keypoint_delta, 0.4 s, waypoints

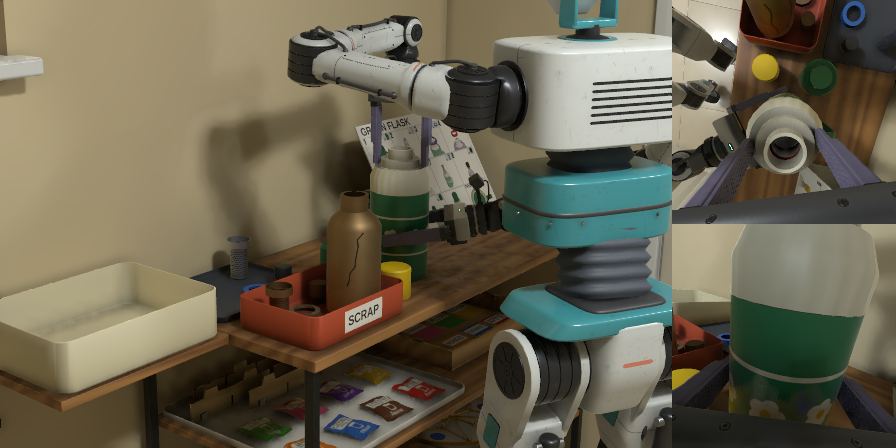R 114 632 2171, -98 18 9, 9 0 100, 123. L 135 475 2167, 0 100 0, -94 0 34, 89. Base. Camera 725, 0 27 96, 100 0 0

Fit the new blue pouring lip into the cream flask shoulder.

R500499501505502504497501484 L499490500497501506504501496 B500500500
